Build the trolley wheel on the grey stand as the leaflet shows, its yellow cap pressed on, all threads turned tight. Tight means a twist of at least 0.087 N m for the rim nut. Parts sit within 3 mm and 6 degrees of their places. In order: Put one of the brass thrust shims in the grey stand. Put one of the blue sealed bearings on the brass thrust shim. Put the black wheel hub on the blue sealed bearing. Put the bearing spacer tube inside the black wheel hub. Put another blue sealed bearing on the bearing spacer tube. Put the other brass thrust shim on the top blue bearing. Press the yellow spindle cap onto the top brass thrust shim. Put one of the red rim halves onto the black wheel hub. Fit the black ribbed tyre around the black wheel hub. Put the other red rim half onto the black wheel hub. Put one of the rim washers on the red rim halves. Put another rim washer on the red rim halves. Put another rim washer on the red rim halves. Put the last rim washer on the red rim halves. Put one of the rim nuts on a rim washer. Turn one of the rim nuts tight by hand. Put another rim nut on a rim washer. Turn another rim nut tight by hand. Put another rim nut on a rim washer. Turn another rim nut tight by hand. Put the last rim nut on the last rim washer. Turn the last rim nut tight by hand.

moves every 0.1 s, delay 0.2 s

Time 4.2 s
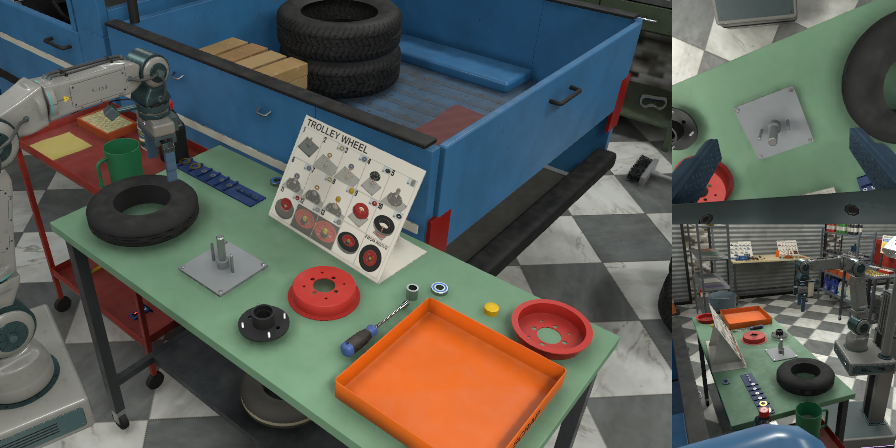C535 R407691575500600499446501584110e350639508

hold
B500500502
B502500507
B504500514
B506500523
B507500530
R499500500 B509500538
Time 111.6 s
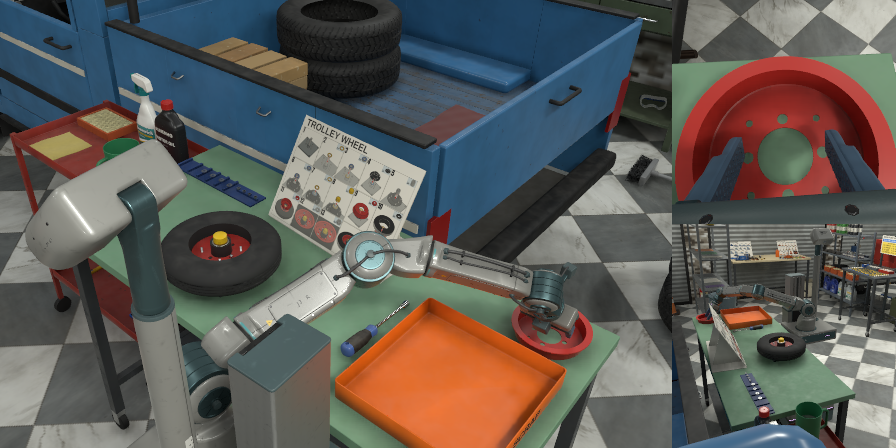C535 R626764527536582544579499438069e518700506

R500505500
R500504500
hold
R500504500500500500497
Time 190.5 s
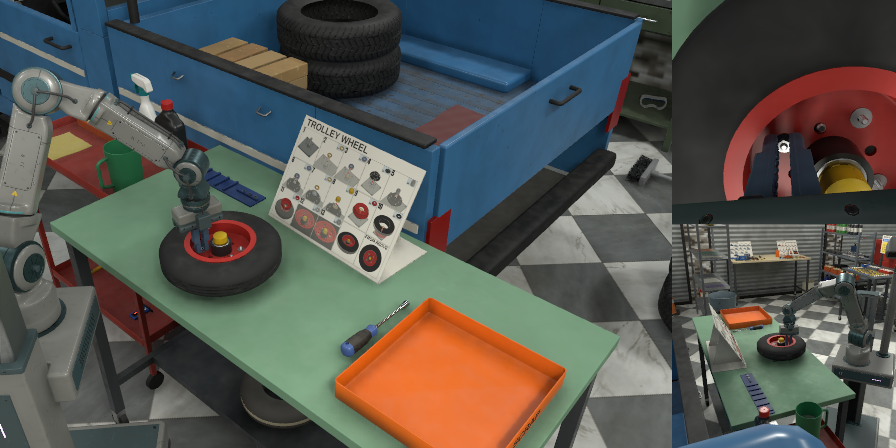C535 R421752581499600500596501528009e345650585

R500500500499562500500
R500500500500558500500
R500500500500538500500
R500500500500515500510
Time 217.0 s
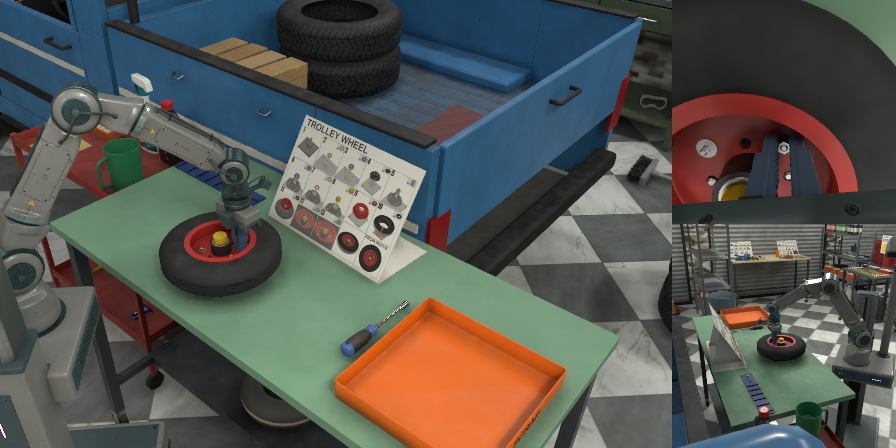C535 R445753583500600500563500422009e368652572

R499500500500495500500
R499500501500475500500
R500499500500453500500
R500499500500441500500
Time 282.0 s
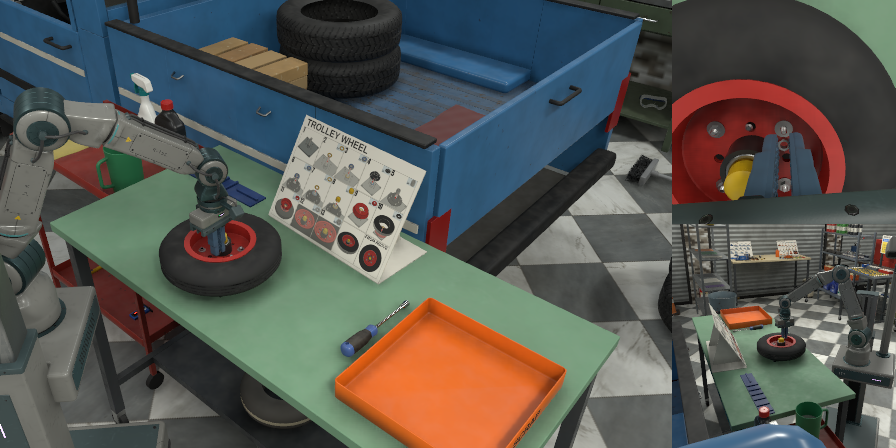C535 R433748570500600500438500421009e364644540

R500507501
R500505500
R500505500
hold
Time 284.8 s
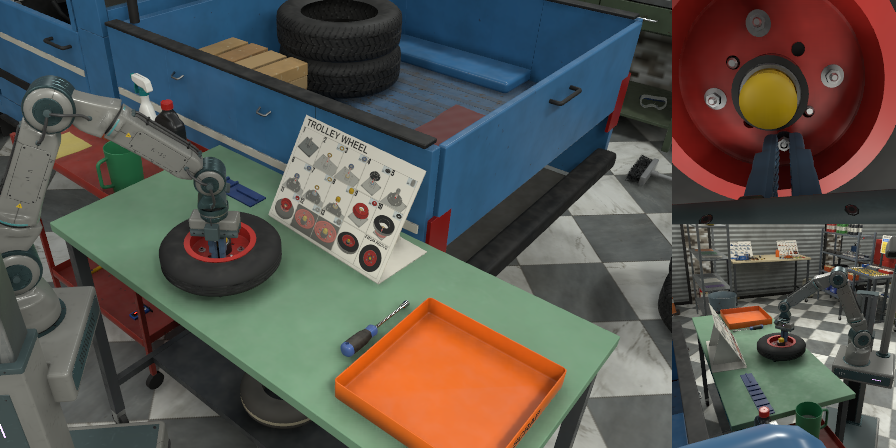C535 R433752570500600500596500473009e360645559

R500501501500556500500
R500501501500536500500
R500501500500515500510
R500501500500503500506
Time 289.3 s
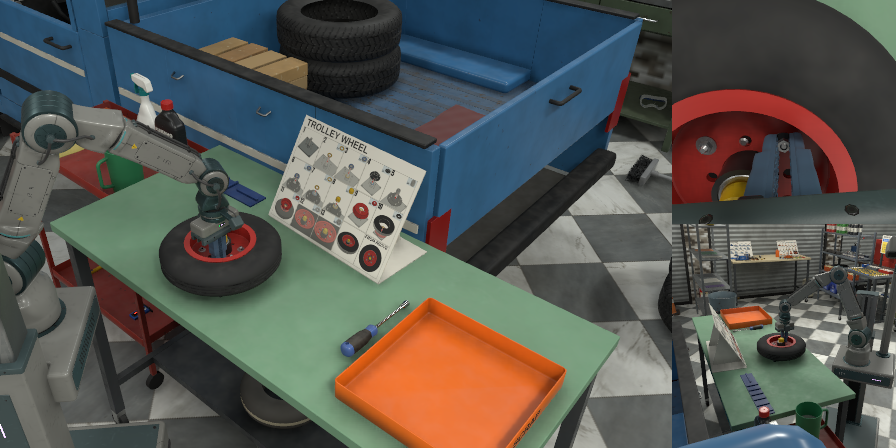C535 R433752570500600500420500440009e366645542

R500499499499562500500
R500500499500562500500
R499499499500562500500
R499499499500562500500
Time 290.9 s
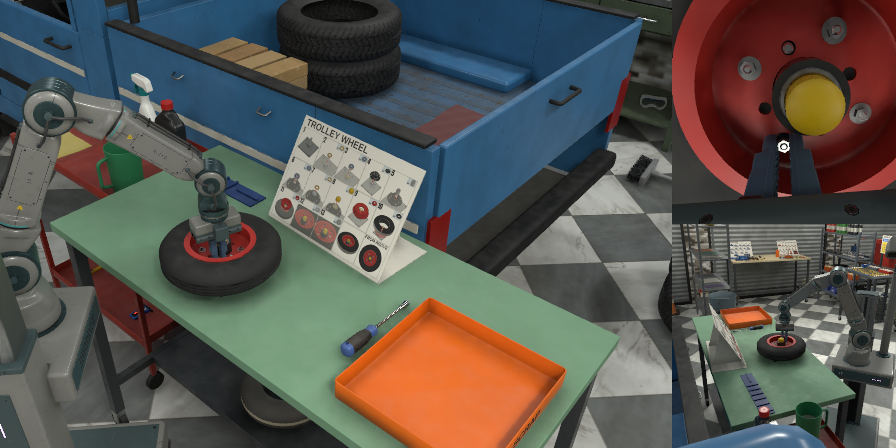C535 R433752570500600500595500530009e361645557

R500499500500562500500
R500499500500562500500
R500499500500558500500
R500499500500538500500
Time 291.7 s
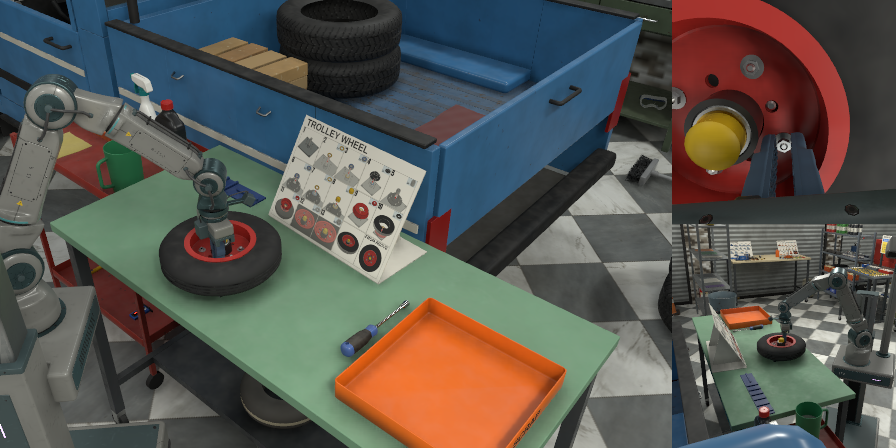C535 R433752570499600500553500415017e360646563

R500499500500453500500
R500499499500440500500
R500500500500438500500e503499486
R500500500500438500500
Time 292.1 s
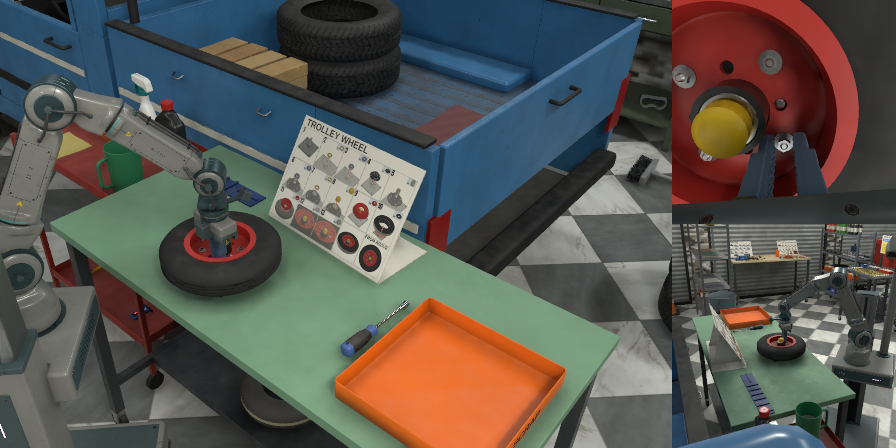C535 R433752570499600499589500454015e360645561

R500499500500438500500
R500500500500438500500
R500500500500438500500
R500500500500438501500
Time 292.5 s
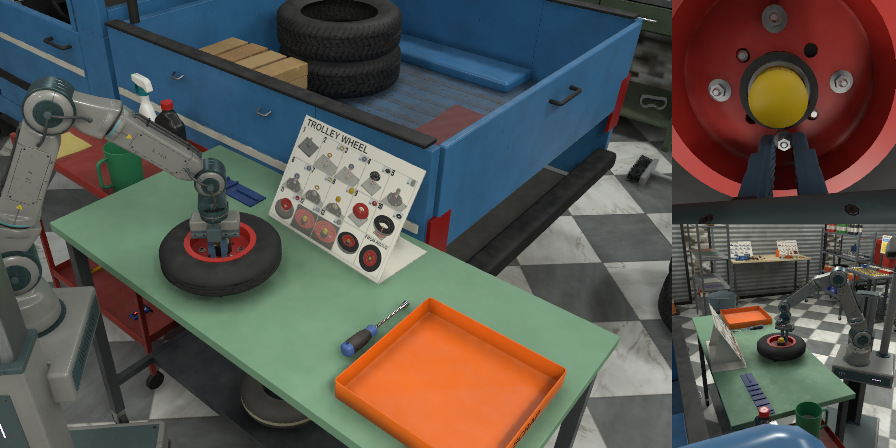C535 R433752570500600499596501528015e361645556

R500500500500438501500
R500500501500438500500
R500500500500438500500e503499488
R499500500500438500500
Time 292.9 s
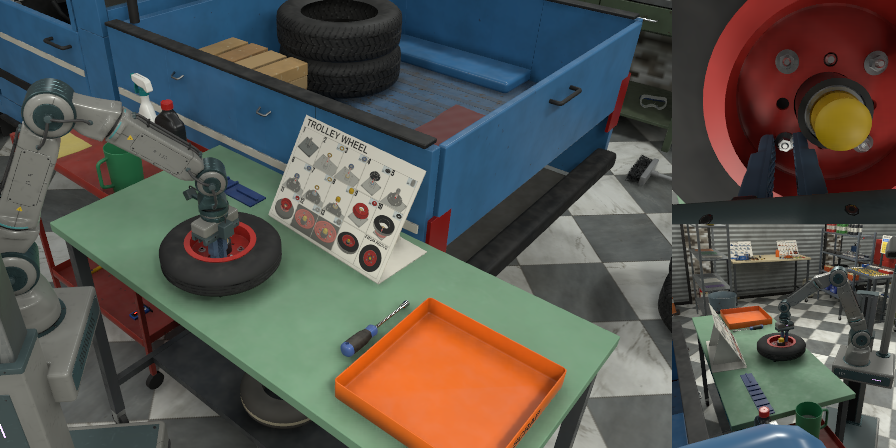C535 R434752570499600499530501595015e362645553

R500500499500438500500
R500500500500438500500
R500500501500438500500
R500500500500438500500
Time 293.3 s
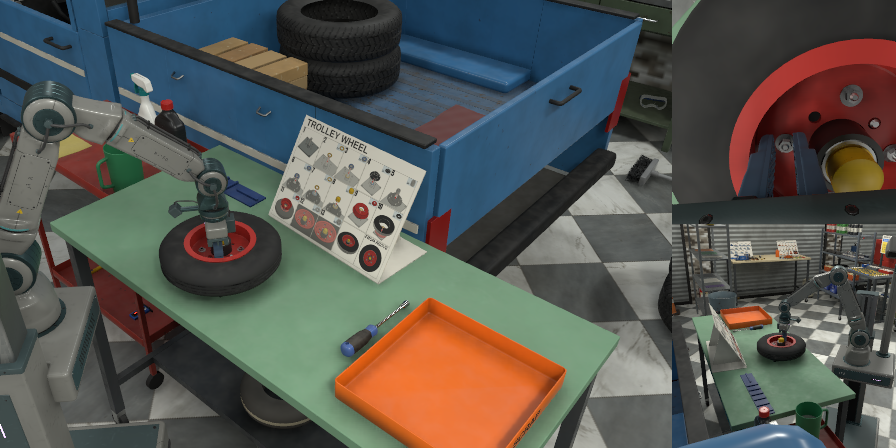C535 R433752570500600499456501590015e364645548

R500500500500438500500
R499500500500438500500e503501488
R499500500500438500500
R500500500500438500500
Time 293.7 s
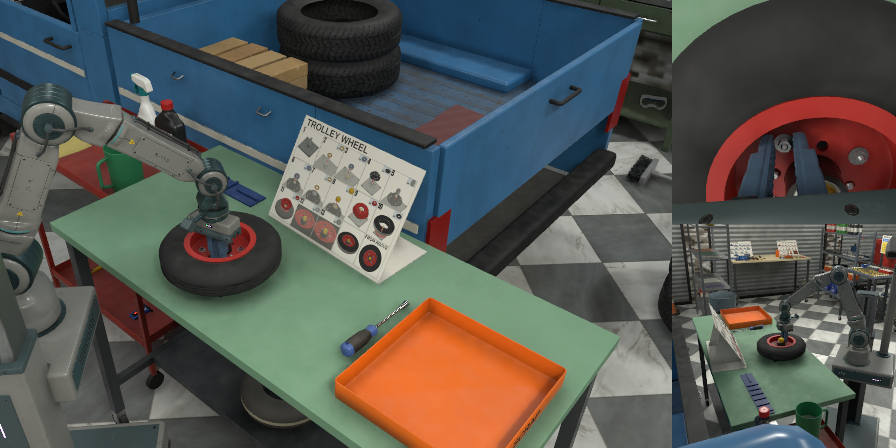C535 R433752570500600499401500513015e365645545

R500500500500438500500
R500500500500438500500
R500499500500442500500
R500499500500463500500
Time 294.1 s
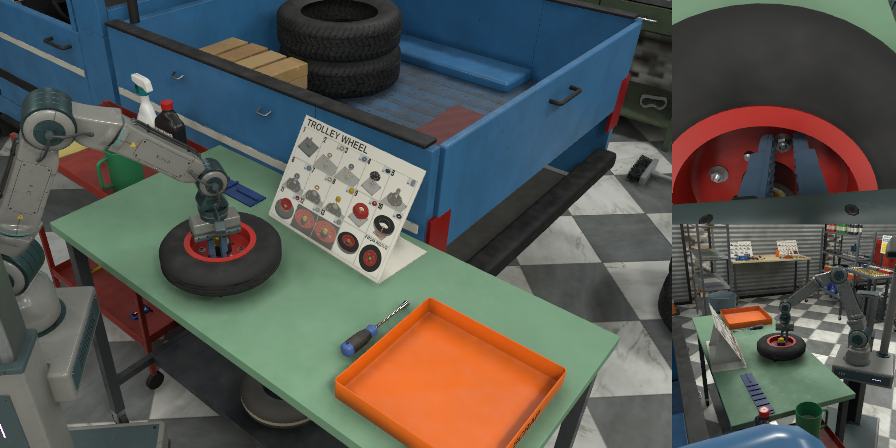C535 R433752570500600499420499441015e366645541

R500500500500485500500
hold
hold
R500500500500500500485
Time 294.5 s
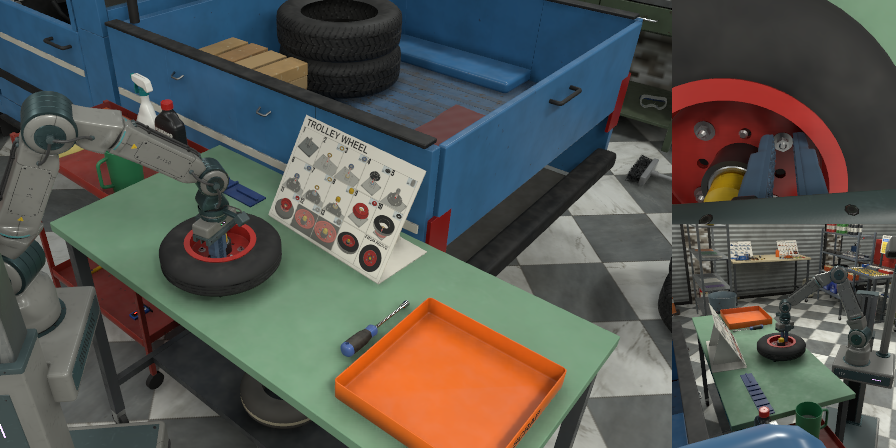C535 R433752570499600499453499412015e367646539

hold
hold
hold
R500500499500505500500
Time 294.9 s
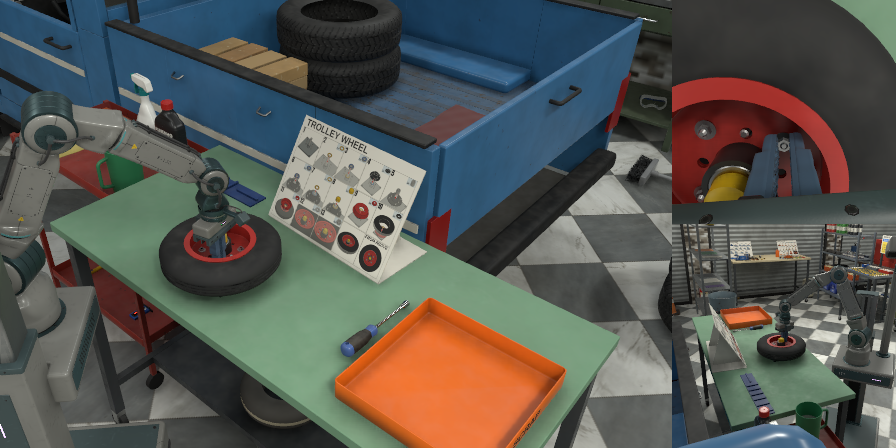C535 R433752570500600499453499412009e367646539

R500500500500525500500e499500501
R500500500500547500500
R500500500500559500500
R500500500499562500500
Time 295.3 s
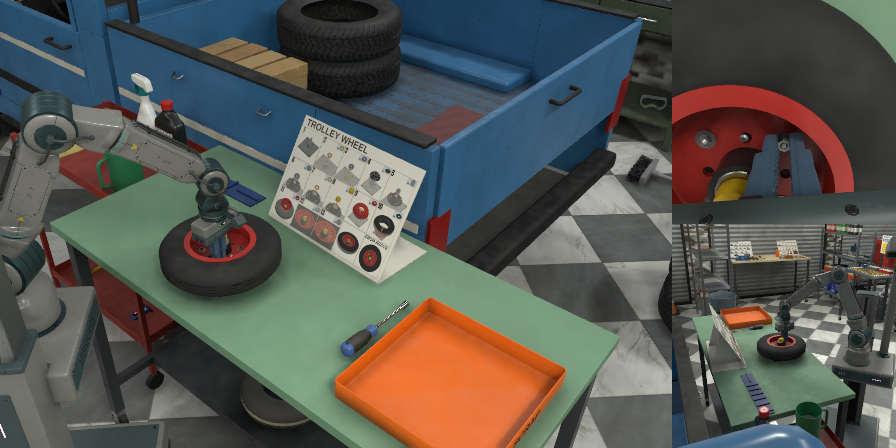C535 R433752570499600500427499431009e366646540

R500500500499562500500
R500500499500562500500
R500500499500562500500
R500500499499562500500
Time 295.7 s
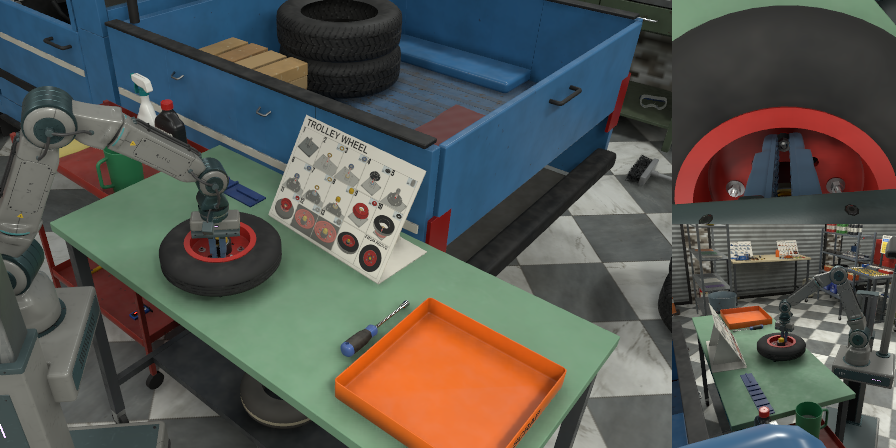C535 R434752570500600500401500511009e365645545

R499500499499562500500e499499507
R499500499500562500500
R499500499500562500500
R499500499500562500500
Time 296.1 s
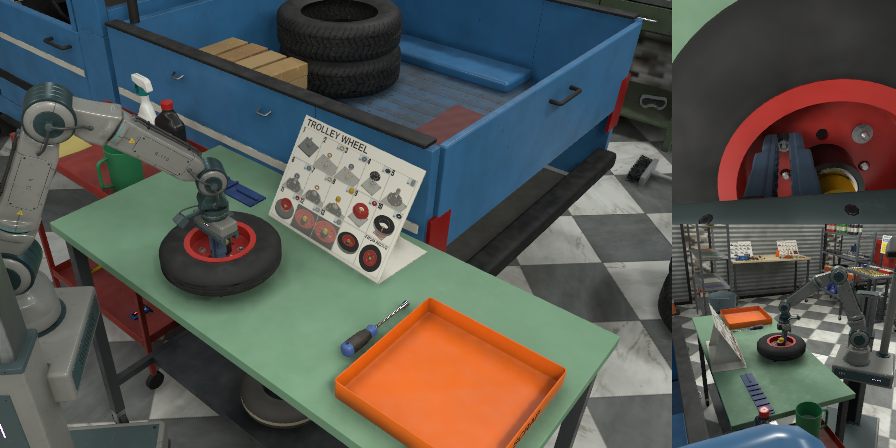C535 R434752570500600499445500583009e364644548

R499500499500562501500
R499500499500562501500
R499500500500562500500
R499500500500562500500
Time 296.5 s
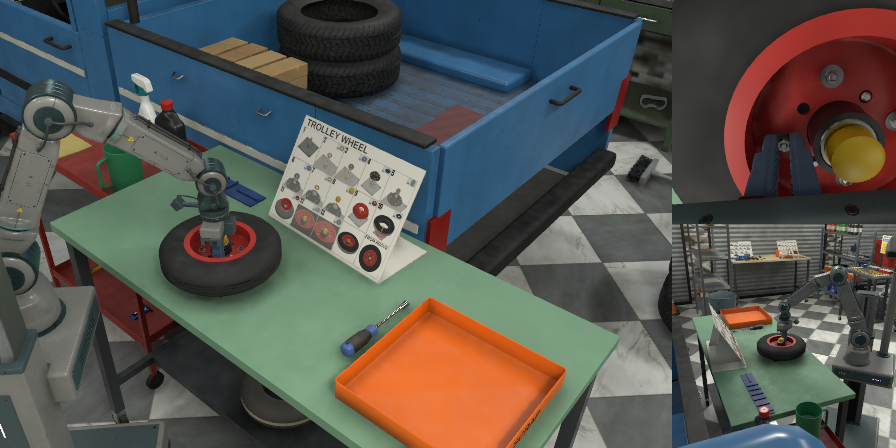C535 R434752570499600500529501596009e363645552

R499500500500562500500e498501507
R499500500500562501500
R499500500500562500500
R499500500500562500500
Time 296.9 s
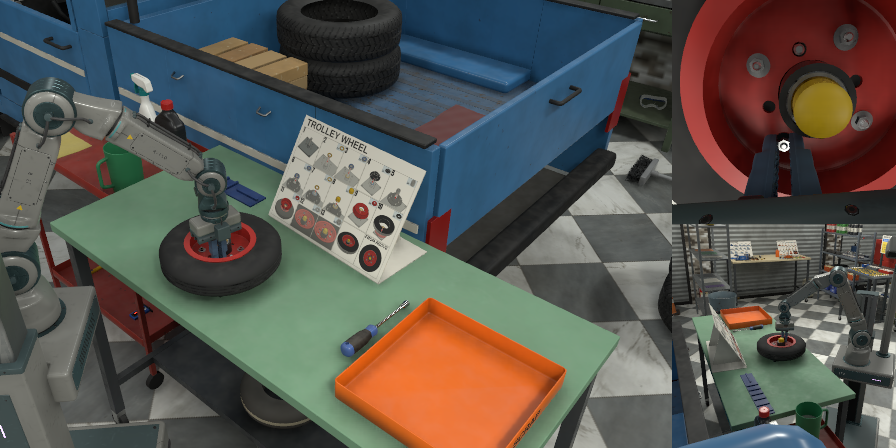C535 R433752570499600500592501540009e362645556

R499500500500562500500
R500500500500562500500
R500500500500562500500e498501509
R500500500500558500500
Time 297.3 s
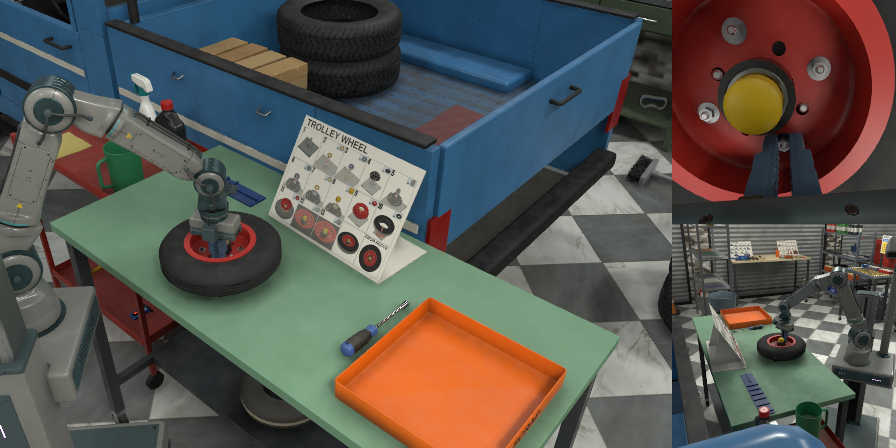C535 R433752570499600500589500455009e360645560

R500500500500538500500
R500500500500515500510
R500500500500502500506
hold
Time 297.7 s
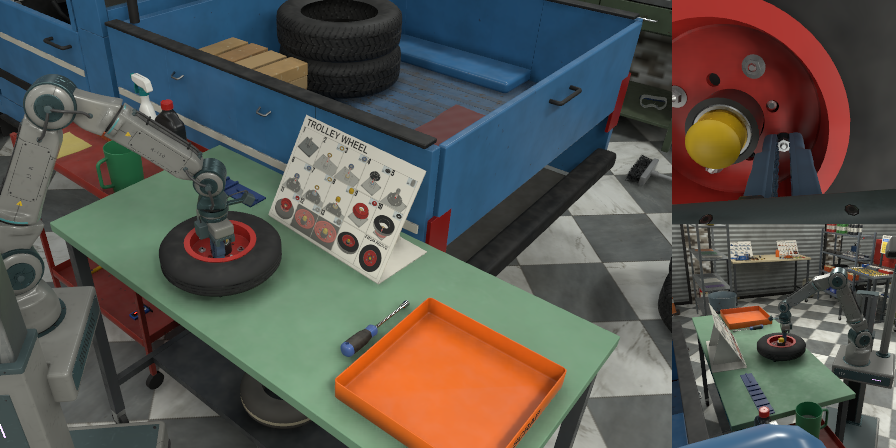C535 R433752570500600500552500415019e360646563

hold
R500500500500496500500
R500500500500476500500
R500499500500454500500
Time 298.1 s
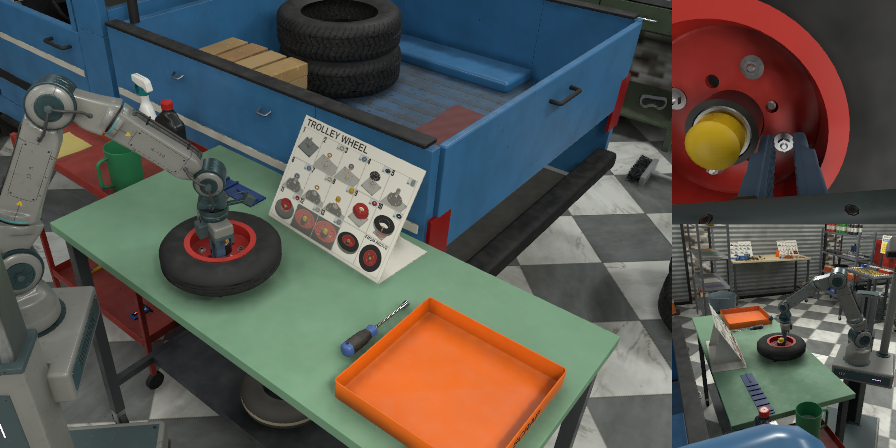C535 R433752570500600500554500416015e360646563

R500499499500441500500
R500499499500438500500
R500500500500438500500
R500500500500438500500e503499487
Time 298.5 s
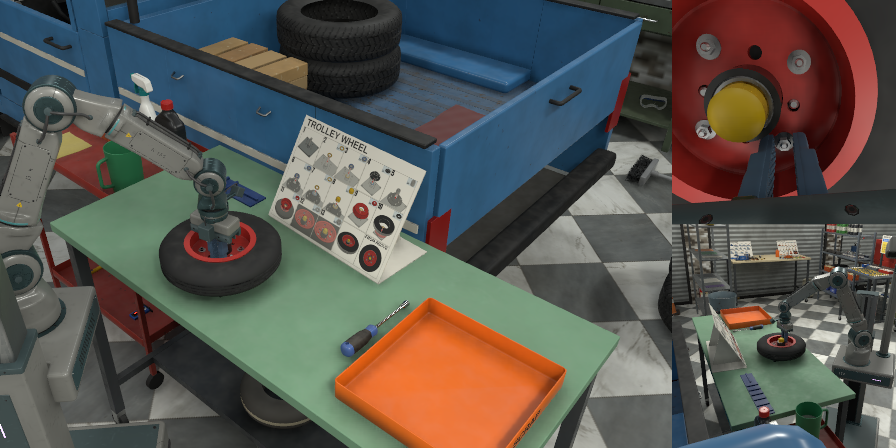C535 R433752570499600500596501474015e361645559

R500500500500438500500
R500499500500438500500
R500500501500438500500
R500500500500438500500
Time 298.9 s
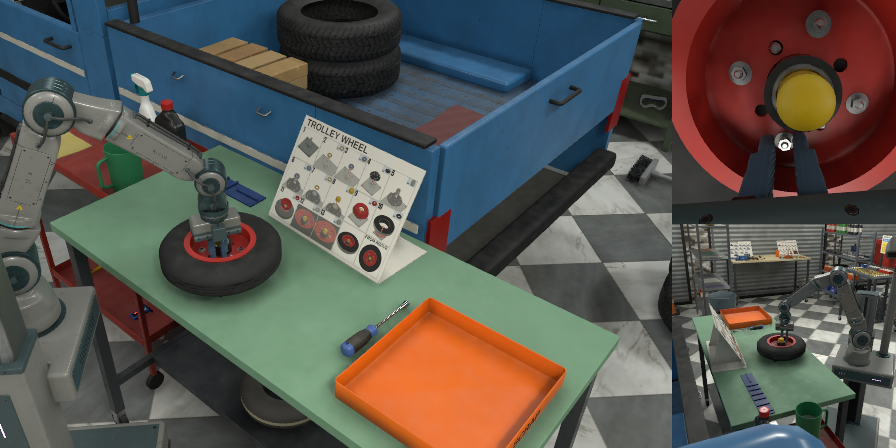C535 R433752570499600499582501557015e362645555

R500500499500438500500
R500500500500438500500
R500500501500438501500e504500489
R500500500500438500500
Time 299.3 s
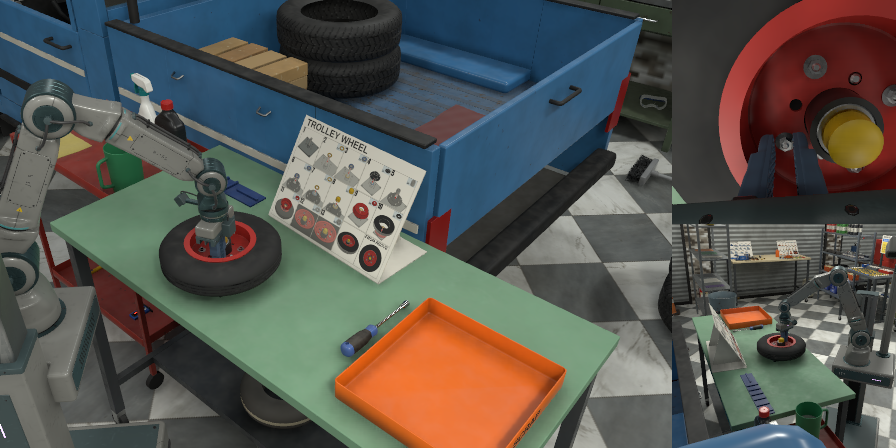C535 R433752570500600499498501600015e363645552

R500500499500438500500
R499500500500438500500
R500500501500438500500
R500500500500438500500
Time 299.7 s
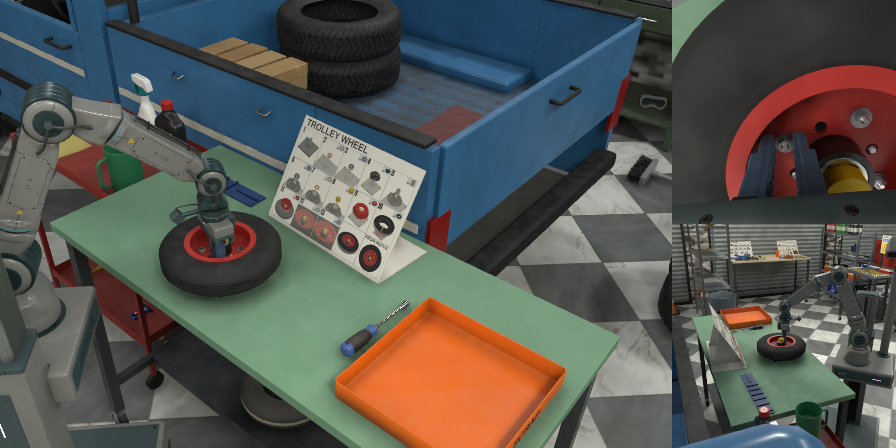C535 R433752570500600499429500571015e364645548

R500500500500438500500e503501488
R499500500500438500500
R500500500500438500500
R500500500500438500500
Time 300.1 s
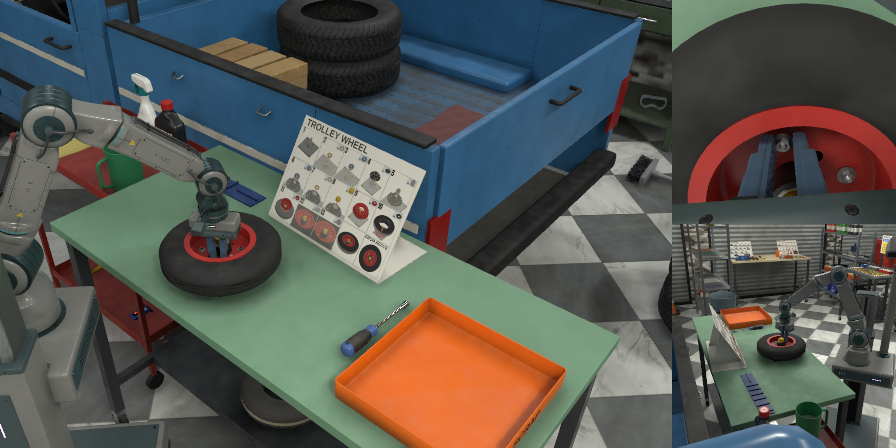C535 R433752570499600499402499481015e365645543

R500500500500438500500
R500500500500442500500
R500500500500462500500
R500500500
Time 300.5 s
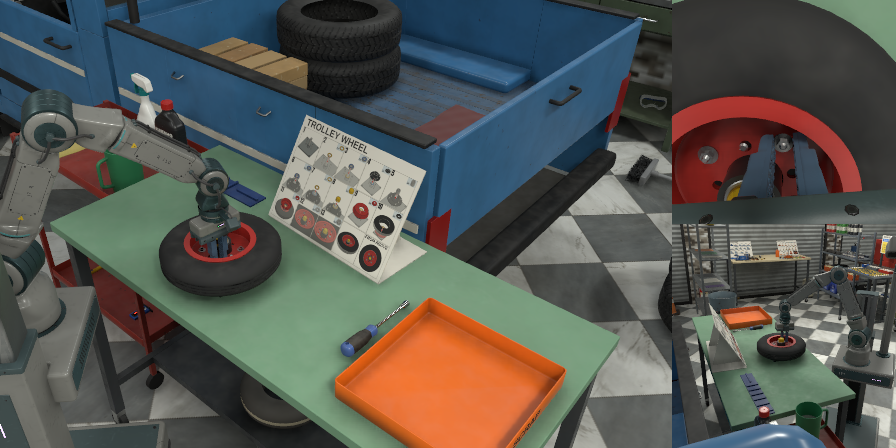C535 R433752570499600499441499419015e366646540

hold
hold
R500500500500500500485
hold
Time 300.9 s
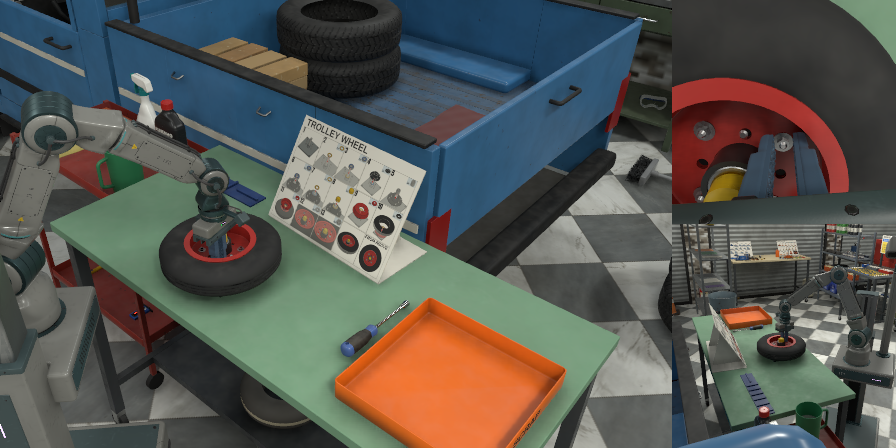C535 R433752570499600499452499412015e367646539

hold
hold
R500500500500513500500
R500500500500536500500e498499503
R500500500500554500500
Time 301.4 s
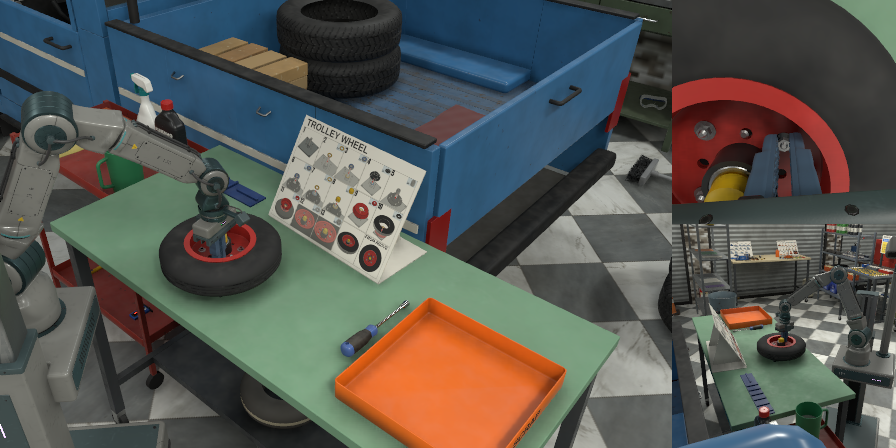C535 R433752570500600499452499412009e366646540

R500500500500561500500
R500500500500562500500
R500500500500562500500
R500500499500562500500
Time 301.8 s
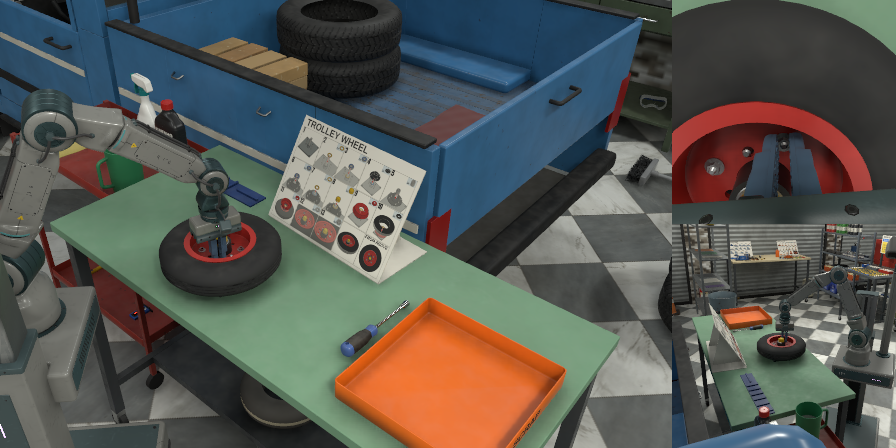C535 R433752570499600500405499468009e365645543

R500500499499562500500
R499500499499562500500
R499500499499562500500e498499507
R499500499500562500500
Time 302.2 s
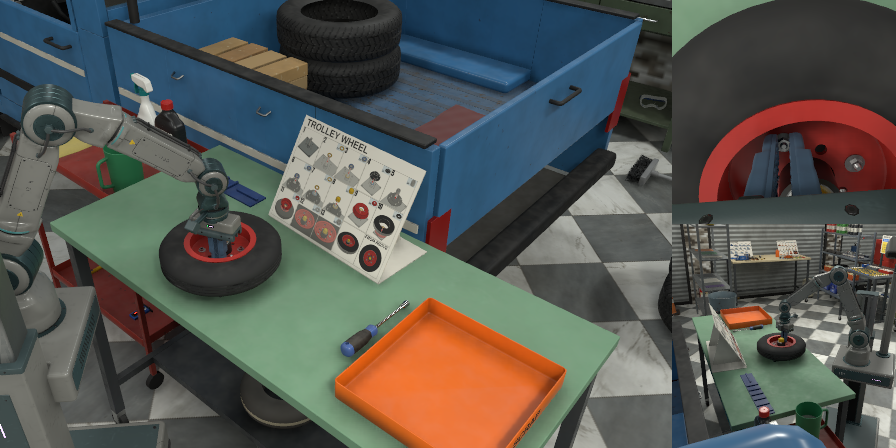C535 R434752570500600499415500552009e364645548

R499500499500562500500
R499500499500562500500
R499500499500562500500
R499500499500562501500
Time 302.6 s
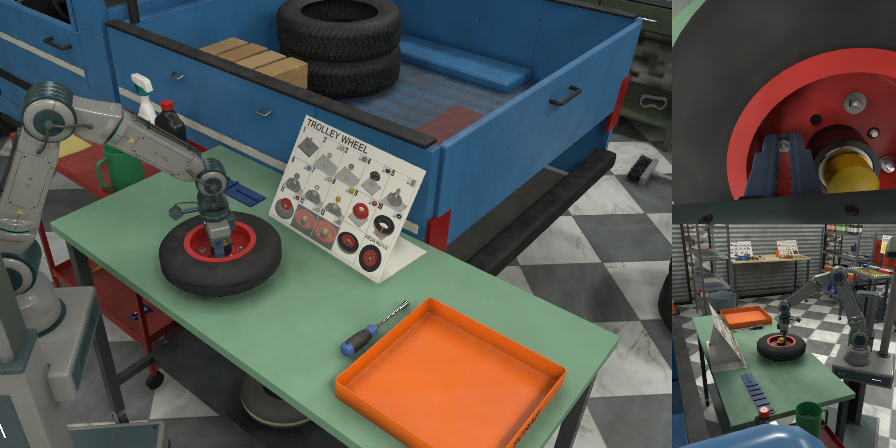C535 R434752570500600499485501599009e363645551

R499500499500562501500
R499500499500562501500e499501507
R499500500499562500500
R499500500500562500500
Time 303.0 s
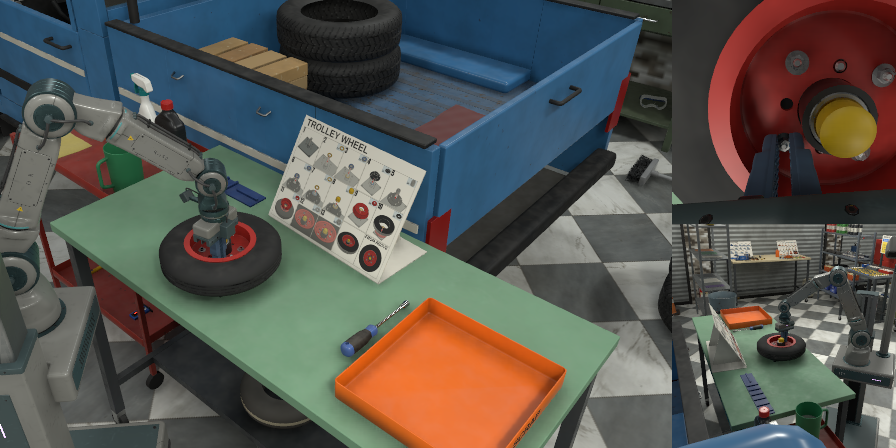C535 R434752570499600500566501575009e362645555

R499500500500562500500
R499500500500562500500
R499500500500562500500
R499500500500562500500e498501508
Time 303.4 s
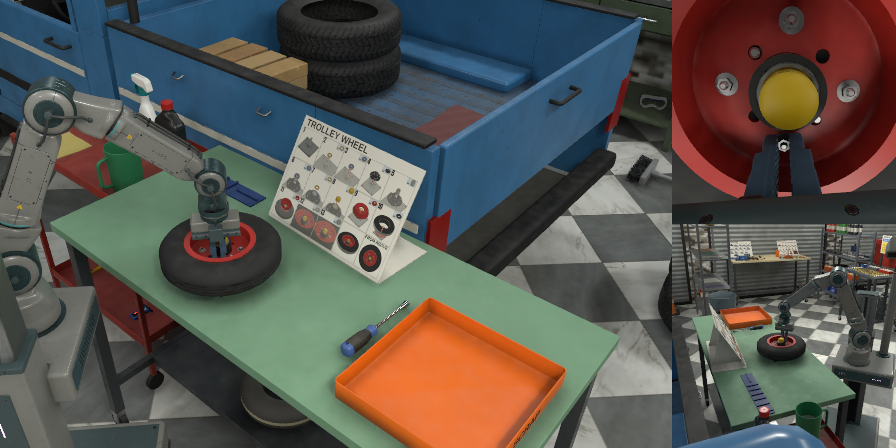C535 R433752570499600500600501497009e361645559

R500500500500562501500
R500500500500549501500
R500500500500526500500
R500500500500508500510
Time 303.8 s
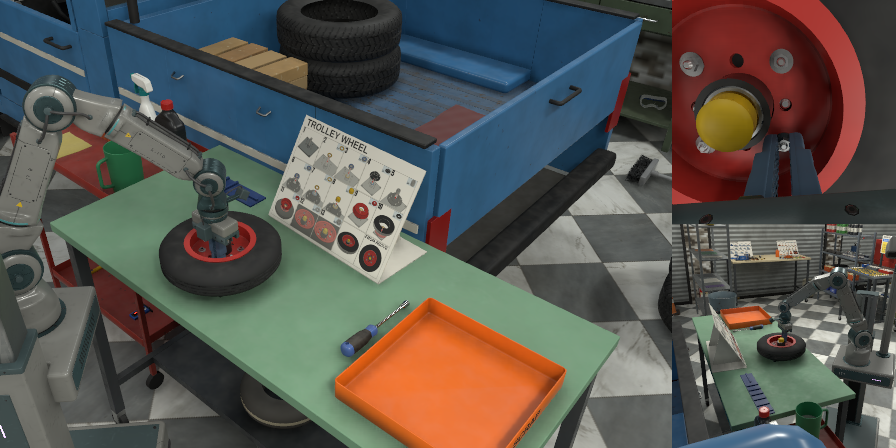C535 R433752570499600500558501419009e360646563

R500500500500501500506
hold
hold
R500499499500486500500
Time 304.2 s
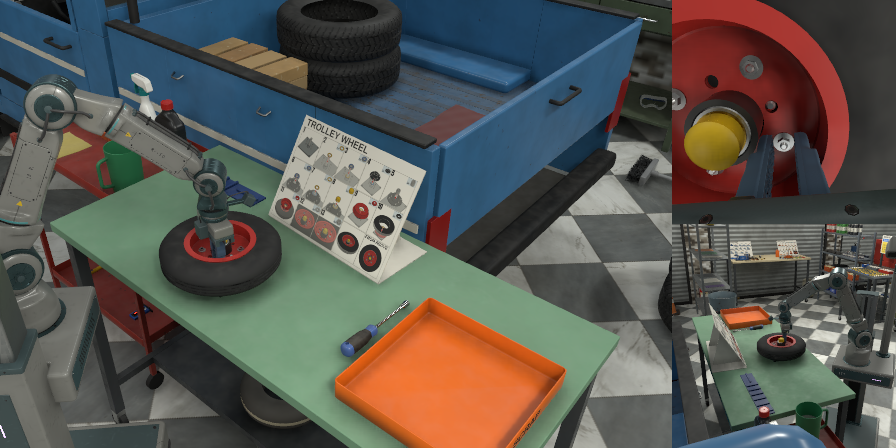C535 R433752570499600500552500415015e360646563

R500499500500463500500
R500499500500445500500
R500499500500439500500
R500500500500438500500
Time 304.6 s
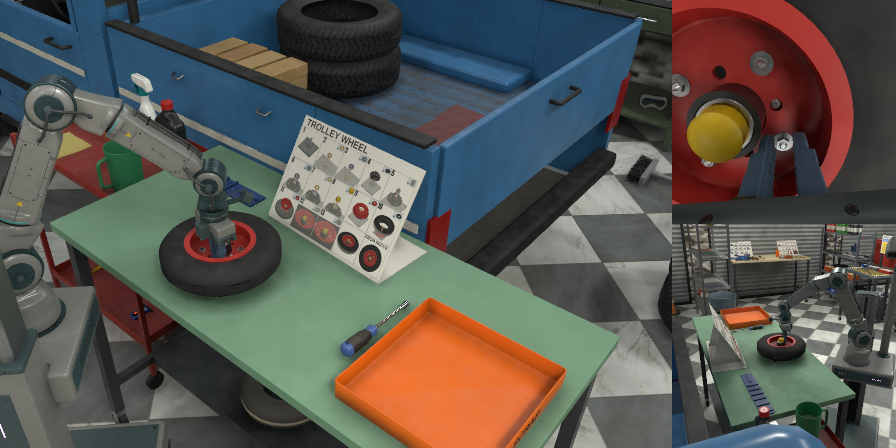C535 R433752570499600500577501436015e360645561

R500500500500438500500e503499487
R500500500500438500500
R500499499500438500500
R500500500500438500500
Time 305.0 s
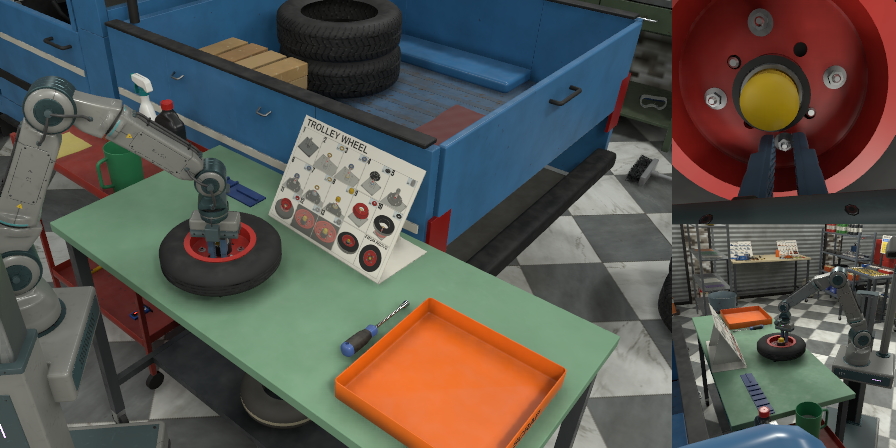C535 R433752570499600499598501517015e361645556

R500500501500438500500
R500500500500438500500
R500500500500438500500
R500500500500438500500e504500489
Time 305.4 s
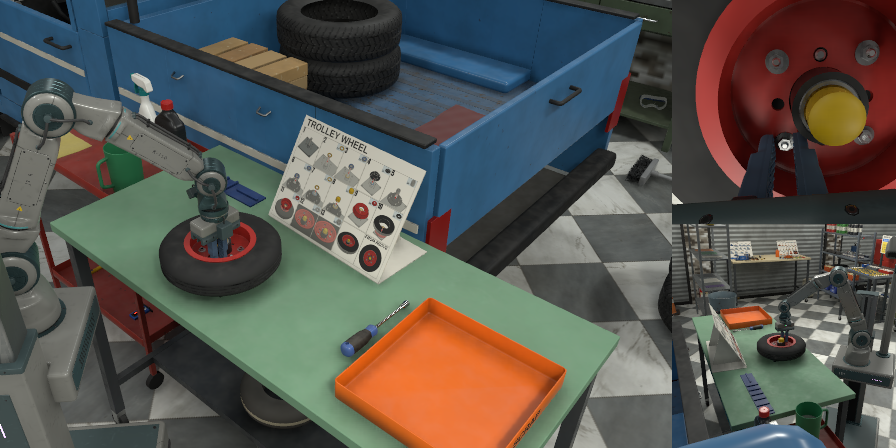C535 R433752570500600499550501587015e362645553

R500500500500438500500
R500500500500438500500
R499500500500438500500
R500500501499438500500
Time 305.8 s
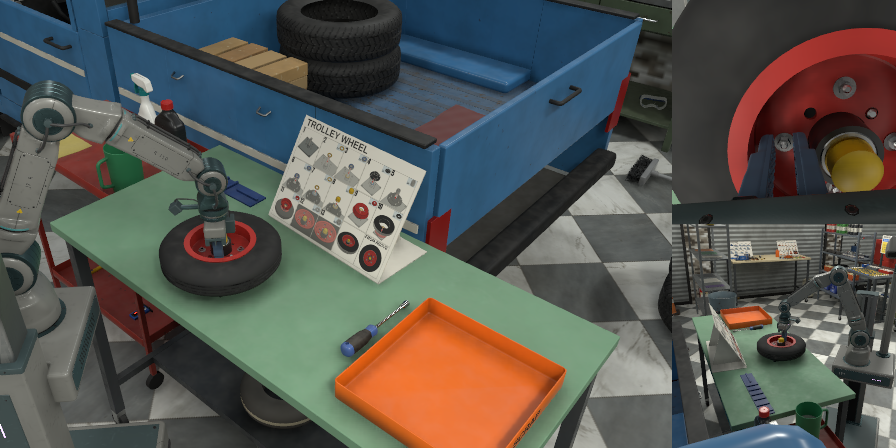C535 R434752570500600499466501594015e363645549

R500500500499438500500
R500500500500438500500e504501488
R499500500500438500500
R500500499500438500500
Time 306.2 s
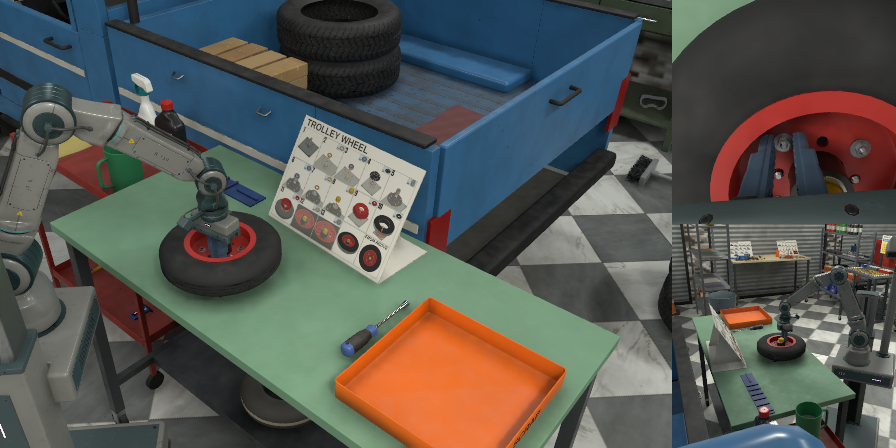C535 R433752570500600499406500534015e364645545

R499500501500438500500
R500500500500438500500
R500500500500438500500
R500500500500451500500
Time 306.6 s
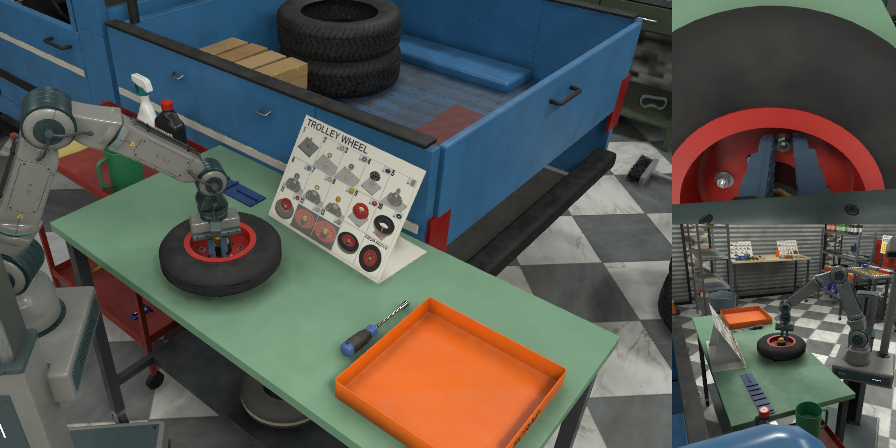C535 R433752570500600500413500450015e366645541

R500500500500475500500
R500500500500493500500
hold
hold
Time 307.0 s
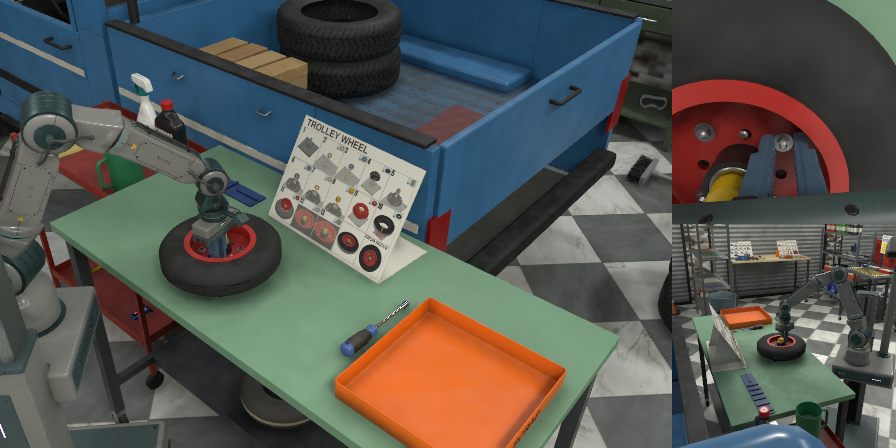C535 R433752570500600500453500412015e366645539

R500500500500500500485
hold
hold
hold
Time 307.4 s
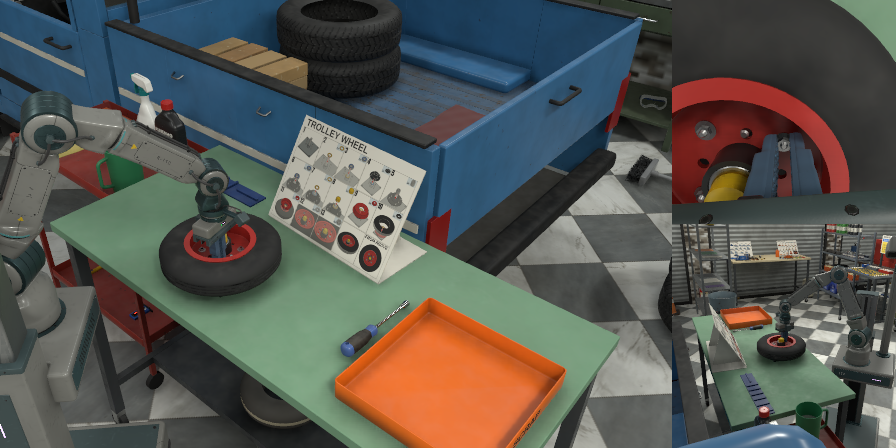C535 R433752570500600500453500412009e366646539

R500500500500513500500e500500499
R500500500500537500500
R500500500500555500500
R500500500500561500500
R500500500500561500500
